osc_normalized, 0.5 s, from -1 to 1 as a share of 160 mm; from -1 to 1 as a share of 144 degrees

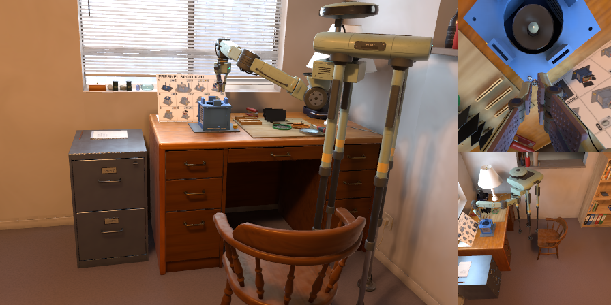R 805 -153 218, 0 0 -100, 100 1 0, 8. Base. Camera -252 1900 576, 41 -86 -31, -89 -45 5

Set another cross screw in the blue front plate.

[0.492, 0.403, 0.003, -0.001, 0.002, 0.247, 1.00, 0.000, 0.000, 0.000]
